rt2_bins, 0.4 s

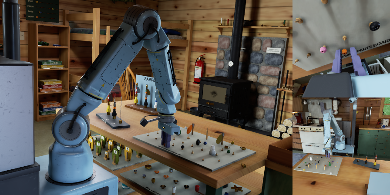R 440 -65 23, -1 0 -100, -26 -96 0, 21. Base. Camera -427 -871 432, 67 72 -19, 74 -67 6

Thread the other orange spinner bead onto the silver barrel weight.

0 128 127 128 128 128 128 220 128 128 128
